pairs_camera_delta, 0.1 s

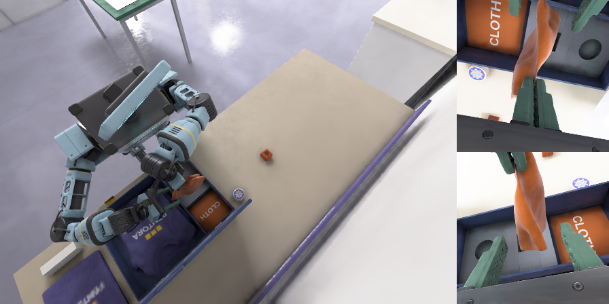R -238 186 879, 65 -27 71, 66 65 -37, 65. L -187 115 849, 18 34 92, -67 -65 37, 2. Base. Camera 1850, -6 -45 -89

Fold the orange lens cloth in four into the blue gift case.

L: position x=+0 y=+0 z=+0 rotation rx=+0.0 ry=+0.0 rz=+0.0 grip=-2 | base forward=+0 left=+0 turn_left=+0.0
